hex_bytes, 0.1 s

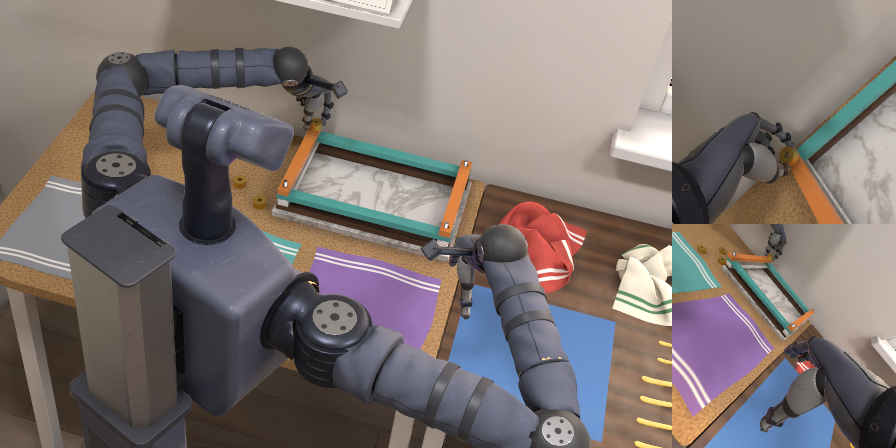R 309 1213 1144, 0 100 0, -4 0 100, 96, tips 15 -12 123, 21 106 124, 4 106 125, -13 107 122, -28 104 102. L 58 1274 1649, 0 100 0, -45 0 -89, 5, tips 4 -32 125, 27 -61 126, 7 -44 69, -10 -42 61, -22 -41 56. Base. Camera 2144, 5 69 72, 100 -8 0

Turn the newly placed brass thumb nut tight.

800800800800800800000800800800800800800800800800800800800800800800800800800800800800F627ED8168028207E6800800800800800800800800800800800800800
